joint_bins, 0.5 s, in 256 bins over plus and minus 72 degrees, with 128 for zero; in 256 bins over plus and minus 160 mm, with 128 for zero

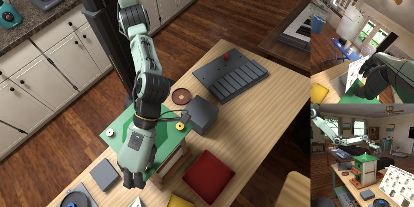R joints 40 36 67 -34 -63 45, 599 -558 349, 5 -25 -97, 17 -95 26, 41, tips 19 23 149, 30 84 150, 8 83 150, -13 48 79. Torso joints 826. Base. Camera 770 -559 915, -43 31 -85, 78 60 -18

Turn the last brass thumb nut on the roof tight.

132 132 122 130 132 125 70 127 131 128 128 128 128 128 128 128 128 128 128 128 128 128 128
